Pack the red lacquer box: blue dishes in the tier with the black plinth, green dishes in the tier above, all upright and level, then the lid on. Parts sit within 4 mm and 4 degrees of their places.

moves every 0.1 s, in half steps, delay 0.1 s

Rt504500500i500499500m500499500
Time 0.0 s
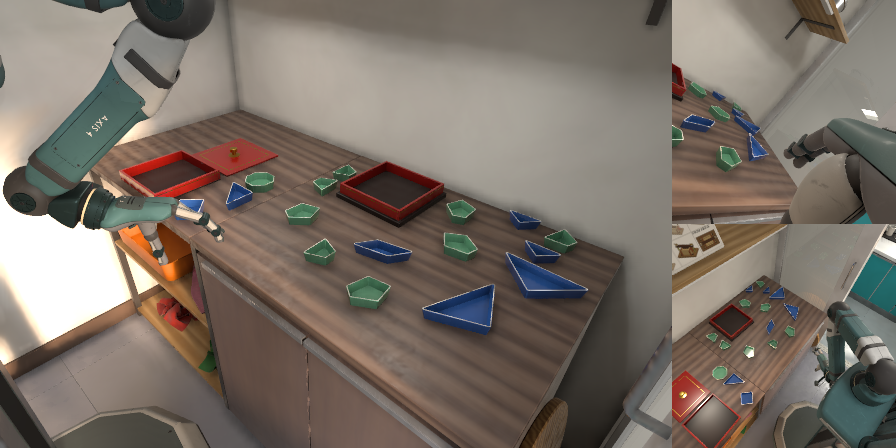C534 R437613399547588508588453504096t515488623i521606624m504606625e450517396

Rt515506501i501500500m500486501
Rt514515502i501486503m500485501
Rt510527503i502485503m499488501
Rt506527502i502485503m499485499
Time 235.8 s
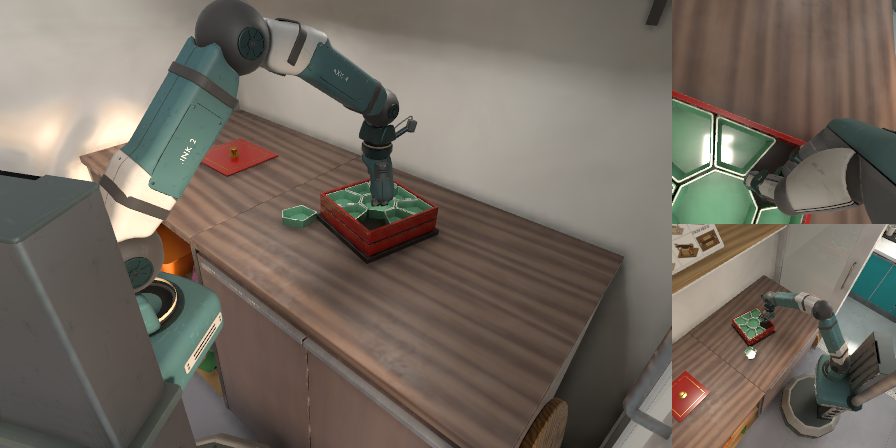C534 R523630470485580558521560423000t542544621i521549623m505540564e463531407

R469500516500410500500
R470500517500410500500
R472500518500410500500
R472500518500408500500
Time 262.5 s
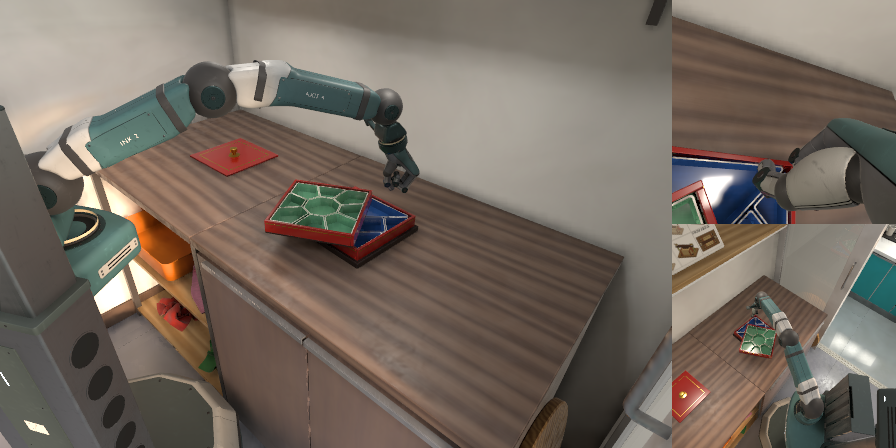C534 R535633482467594499593533518000t540557612i521542564m505540564e443561447

R500494500
hold
hold
Rt503496502i500498503
Rt507493503i500498504
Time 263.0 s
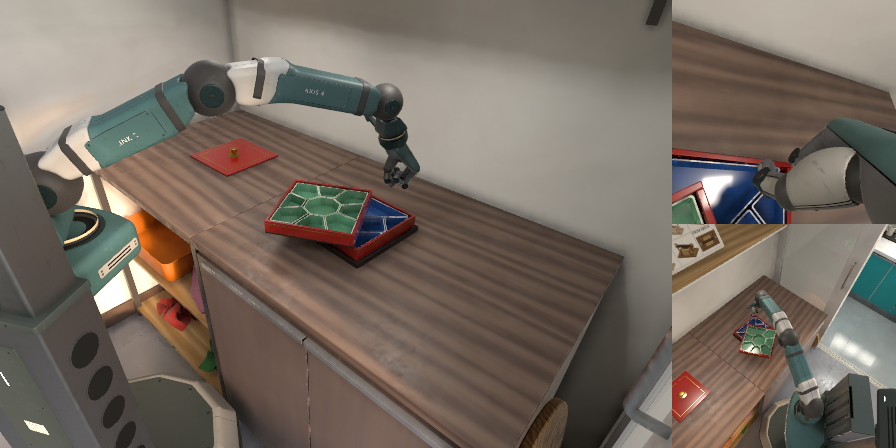C534 R535631482467594499593533518000t540557612i521542564m505540564e442560446

Ri501499504
Rt504496501i500499504
Ri500498504
Ri500498503
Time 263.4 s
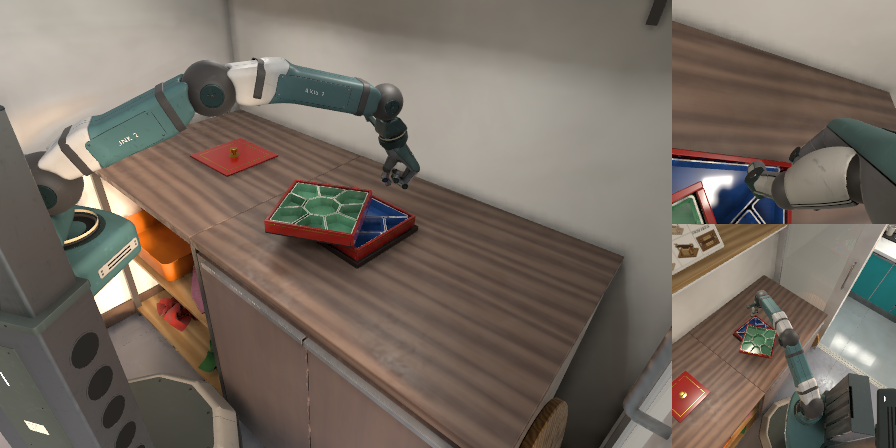C534 R535632482467594499593533518000t547550615i521540570m505540564e442560446

Ri500498503
Ri500498503
Ri500498503
Ri500498503
Ri499499504
Ri499499504
R497500500500502500500i500499504
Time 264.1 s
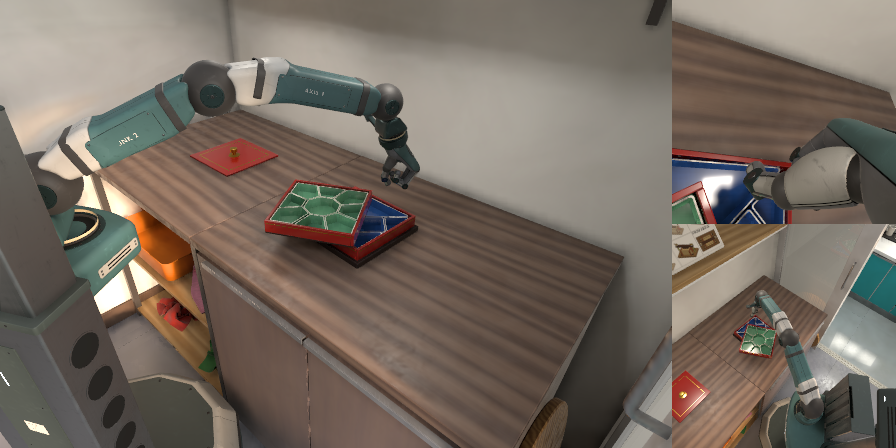C534 R535632482467594499593533518000t547549615i521535577m505540564e442560446

R483500499505514504500i500499504
R467498499506528508500i500499504
R452496499511542509500i500499504
R442498499512550510500i500499504
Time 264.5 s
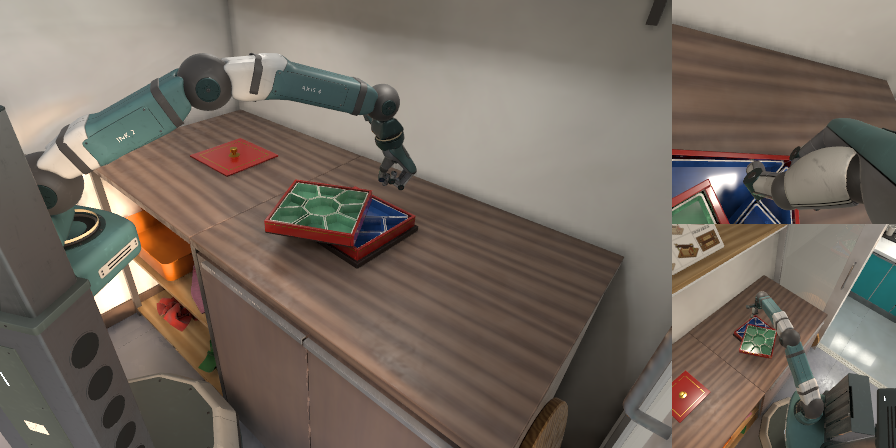C534 R531632482465593505593535509000t547549615i520534582m505540564e440556446

R436498499513554513500i500499504
R436498499511554515500i500499504
R438498500511554512500i500499504
R436496502511554512500i500500504
